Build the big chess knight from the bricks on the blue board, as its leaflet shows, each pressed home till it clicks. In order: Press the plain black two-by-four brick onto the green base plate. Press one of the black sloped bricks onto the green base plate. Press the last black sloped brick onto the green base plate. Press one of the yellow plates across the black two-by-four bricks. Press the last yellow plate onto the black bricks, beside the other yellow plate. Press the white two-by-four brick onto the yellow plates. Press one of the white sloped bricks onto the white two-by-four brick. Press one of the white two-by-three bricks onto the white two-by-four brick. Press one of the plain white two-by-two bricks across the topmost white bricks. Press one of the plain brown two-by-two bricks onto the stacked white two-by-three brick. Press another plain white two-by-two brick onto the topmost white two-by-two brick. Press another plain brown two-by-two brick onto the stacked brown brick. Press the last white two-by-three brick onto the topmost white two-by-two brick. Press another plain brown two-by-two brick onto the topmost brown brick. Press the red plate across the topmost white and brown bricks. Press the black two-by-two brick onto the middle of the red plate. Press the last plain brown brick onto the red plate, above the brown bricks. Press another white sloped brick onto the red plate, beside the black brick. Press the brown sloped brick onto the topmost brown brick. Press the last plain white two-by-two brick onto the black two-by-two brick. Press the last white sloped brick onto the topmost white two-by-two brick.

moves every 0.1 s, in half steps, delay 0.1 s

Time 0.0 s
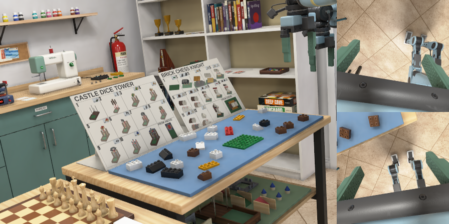C513 R647572656500600499580500559110e721529674 L597545564500600500581500558110e623505494

hold
B501501500
B502504501
B504508502
B506512503
B509515504
B511518505
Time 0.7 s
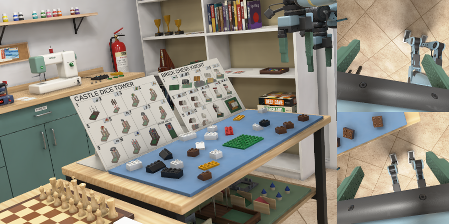C513 R643572655500600499580500560110e716529674 L594545563500600500581500559110e620505492

B512522506
B513526507
B515528508
B517530508
B518532508
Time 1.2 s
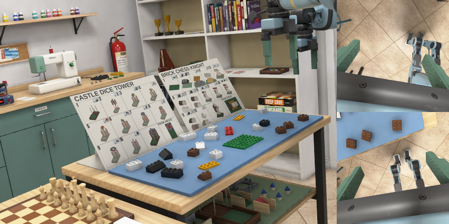C513 R626572651500600499579500562110e700529672 L579545558500600500579500561110e608505488

B519535509
B520536510
B520537510
B521538510
B521539510
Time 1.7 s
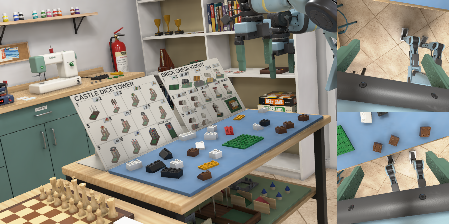C513 R601572644500600499576500564110e674529668 L558545550500600500577500564110e589505481

B521538510
B521538510
B520537510
B519536510
B519534509
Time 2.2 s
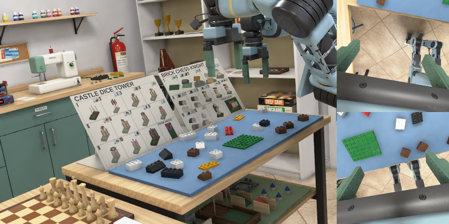C513 R574572636500600499574500567110e646529662 L534545540500600500575500567110e568505472

B518533508
B517530508
B515528508
B514525507
B512522506
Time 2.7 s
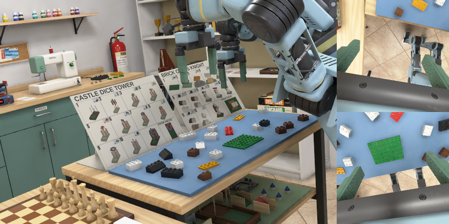C513 R552572628500600499572500570110e623529657 L515545531500600500572500569110e551505464

B510518505
B508515504
B507512503
B504508502
B502504501
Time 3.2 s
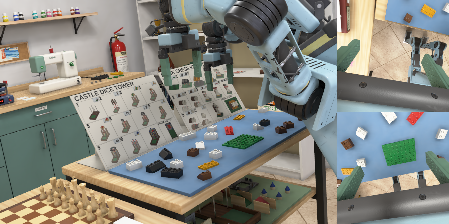C513 R540572623500600499570500571110e611529653 L505545525500600500571500570110e542505460

hold
hold
hold
hold
hold
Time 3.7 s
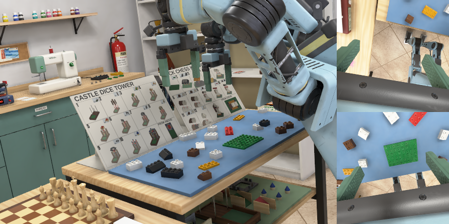C513 R539572623500600499570500571110e609529653 L504545525500600500571500570110e541505459

hold
L498502496
L494504492502500499500
L491508484504500498500
L488510479506502499500
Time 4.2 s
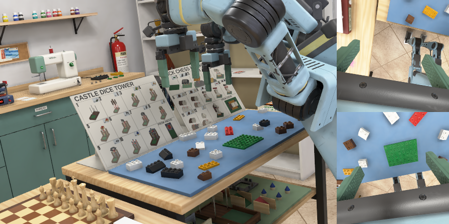C513 R539572623500600499570500571110e609529653 L504545524500600500571500570110e541506458

L487514475508502499500e499526474
L483518472509502496500e499528474
L483524471509504496500e496538471
L480530470509506496500
L481536471511508495500
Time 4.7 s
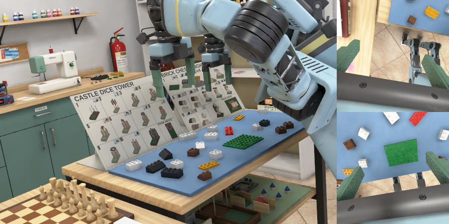C513 R539572623500600499570500571110e609529653 L500550517503600508572492568110e540514451

L480542474511510495500
L480548480511512495500e483562472
L481554487511516495500e477568477
L483556497511518495500e472568486
L483558505511522495500e468570492
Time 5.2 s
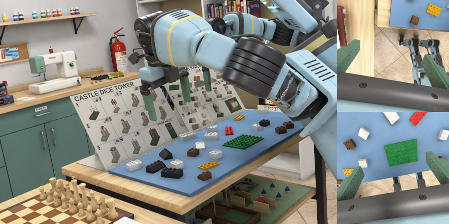C513 R539572623500600499570500571110e609529653 L494562511509598519579481559110e536531444

L485560515512524497500e465568500
L488560527510528498500e460566509
L492556536506530499500e455564518
L493552543505532502500e454558525
L494546551506536504500e455546531
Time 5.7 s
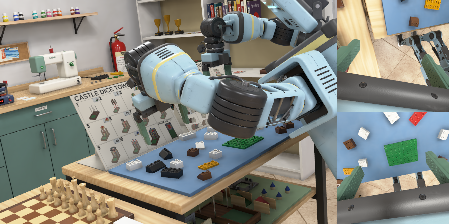C513 R539572623500600499570500571110e609529653 L491578516518595525590474536110e526549444

L496540554504538505500e453536536
L497534558501536506500e453530543
L500528559500536509500
L502524558498538510500
Re500502500 L501516556497538512500e461504550
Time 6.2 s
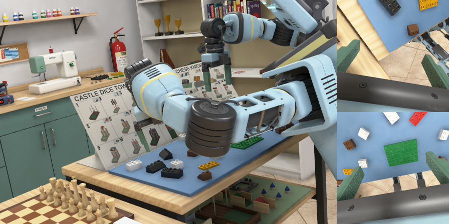C513 R539572623500600499570500571110e609529653 L490588531521596521598478502110e513559455

L501512552496534515500e466494546
Re500500500 L499506553495536518500e467484550
L501504546493532514500e471484548
Re500500500 L498500536493528514500e478482540
L499500531493526514500e483482536
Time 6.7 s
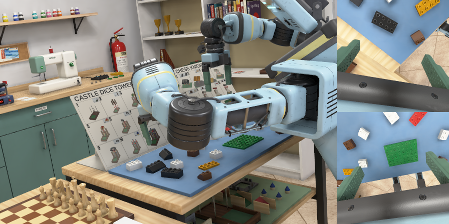C513 R539572623500600499570500571110e609529653 L490591545514599510595490471110e503558468

L499496527495522513500e488478532
L499496522494518511500e489480529
L497496519494514511500e492484521
L497496512495512509500e494486520
L498496510496508506500e496492511
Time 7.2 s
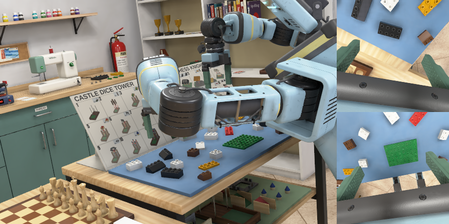C513 R539572623500600499570500571110e609529653 L489590552503600502588498453110e500553477

L498498505497506503500e497496508
hold
L500500500
hold
hold
R508510523500498500470 L500524500500500500470
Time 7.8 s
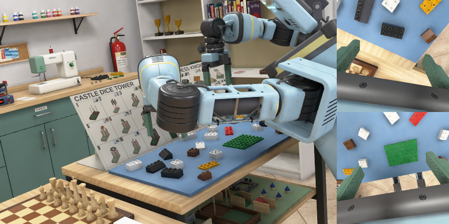C513 R539572623500600499570500571110e609529653 L489590554500600500586500448110e499551479

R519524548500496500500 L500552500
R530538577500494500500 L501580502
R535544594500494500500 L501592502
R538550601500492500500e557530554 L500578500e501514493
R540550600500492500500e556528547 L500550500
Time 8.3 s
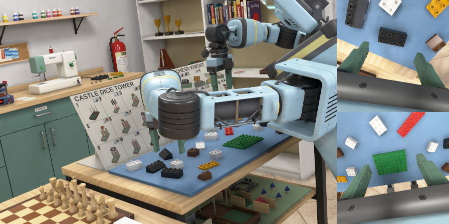C513 R545579638500600499568500574080e617534663 L489606554500600500586500448080e499556478

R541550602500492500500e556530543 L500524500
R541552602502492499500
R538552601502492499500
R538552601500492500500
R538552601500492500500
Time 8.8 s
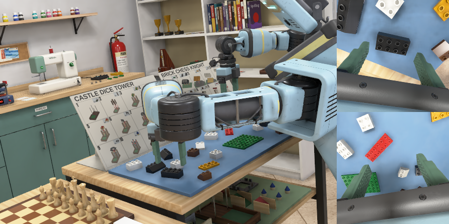C513 R556593666500600500561500579080e632543674 L489613554500600500586500449080e499557477

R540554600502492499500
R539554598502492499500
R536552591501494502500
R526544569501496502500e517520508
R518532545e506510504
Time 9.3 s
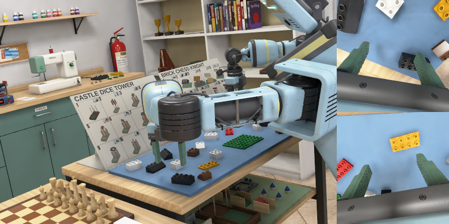C513 R566608693500600500555500583080e642553679 L489612554500600500586500449080e499557477

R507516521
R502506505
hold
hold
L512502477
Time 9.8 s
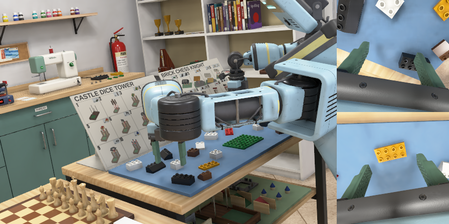C513 R568612699500600500555500584080e643554680 L489612554500600500586500449080e499557477

L527508453501502502500
L536522434501504502500
L538532428
L524536454
L509536485
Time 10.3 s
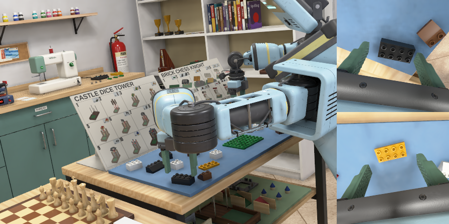C513 R568612699500600500555500584080e643554680 L497618539499600500585501447080e506560464

L500522500499502498500
hold
R500500500 L500500500
hold
L500500500500500500460
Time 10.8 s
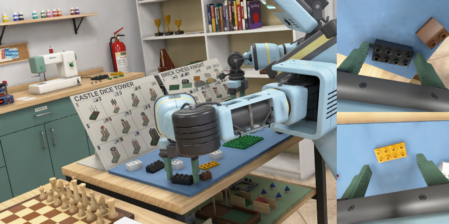C513 R568612699500600500555500584080e643554680 L497621539500600500584500446080e507561463

L500500500500500500460
L500500500500500500460
L500500500500500500460
L500498500500500500490
L502478505500500500490
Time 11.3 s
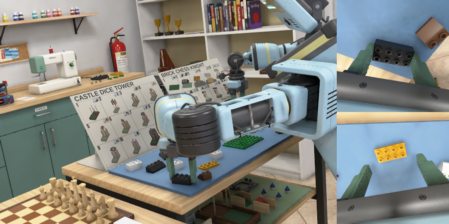C513 R568612699500600500555500584080e643554680 L497621539500600500584500446062e507561462

L511458515500500500490
L534454542500504500500
L558460571500508500500
Re498500501 L570472589500508500500e454472593
L575482594500508500500e456470607
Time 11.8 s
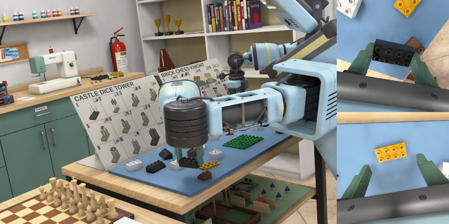C513 R568612699500600500555500584080e643554680 L506612550499600500582501443062e502559471

R500500500500498500500 L576488593500508500500e464472615
L577494595501508497500e472482624
L575498596502508499500e483484628
L576502593502510499500e494486630
L576502593502510499500e505488629
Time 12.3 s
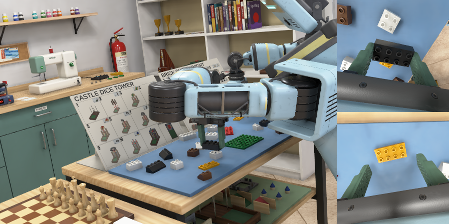C513 R568613699500600500554500584080e643554680 L527610576499600500578501437062e493552503

L576506593500508500500e514494630
L575508594500508500500e526496626
L575510594502508499500e536502620
L574516592502508499500e544506614
L568522584502508499500e547510600
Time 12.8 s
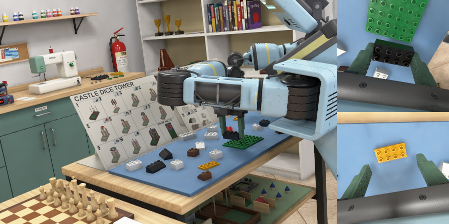C513 R568613699500600500554500584080e643554680 L547612602500600500572500431062e498550539

L549526561502506499500
L527528536
L509518516
L502506504
L500500500
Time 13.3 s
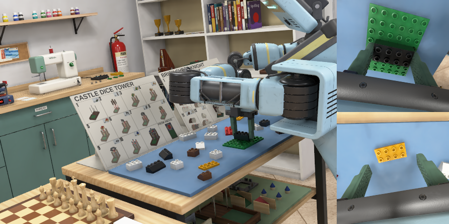C513 R568612699500600500554500584080e643554680 L557617614500600500570500429062e506554556

hold
hold
L497508499
L496514500500502500500
L497510503
L501504506
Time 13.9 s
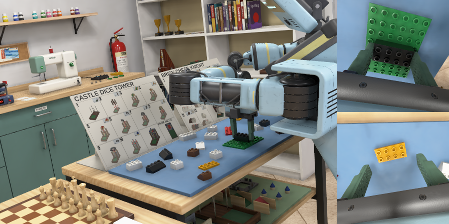C513 R568612699500600500554500584080e643554680 L556619614500600501569500428062e506555556

L500504504
L496502502
L497502497
L499506494
L500520496
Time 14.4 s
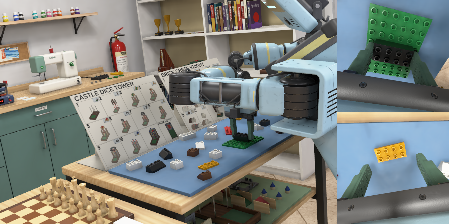C513 R568612699500600500554500584080e643554680 L556619614500600501569500428062e506555556

L501532497498500501500
L500534500
L499528498
L499516498
L501504497
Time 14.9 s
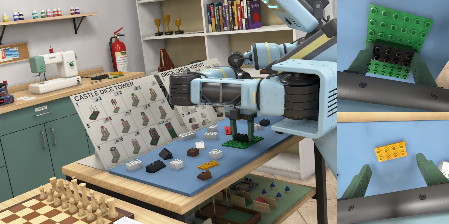C513 R568612699500600500554500584080e643554680 L556620614500600501569501428062e506556556

L501502497
hold
hold
hold
L500502500498500501517
hold
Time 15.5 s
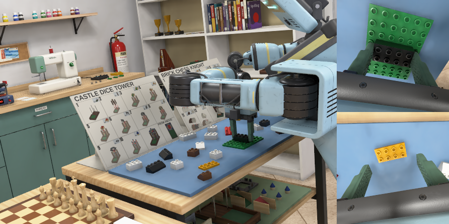C513 R568612699500600500554500584080e643554680 L556620614500600501570501428062e506556556

hold
hold
L499496498
L493478499500502500500
L479460496500504500500e493472484
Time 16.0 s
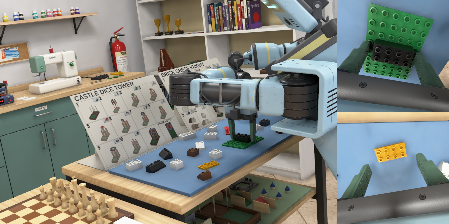C513 R568612699500600500554500584080e643554680 L556620614499600500570500428079e506556556

L440464489500510500500
L400478481500518500500
L382490476499520498500
L380492477500522500500
L380494477500522500500e474498433
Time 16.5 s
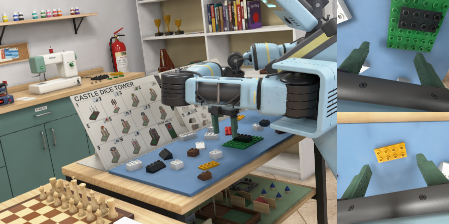C513 R568613699500600500554500584080e643554680 L537613610500600500561500420079e499553543

L379496479500522500500
L379496479501522502500
L381498479499522503500
L383500478498522501500
L390502479500520500500
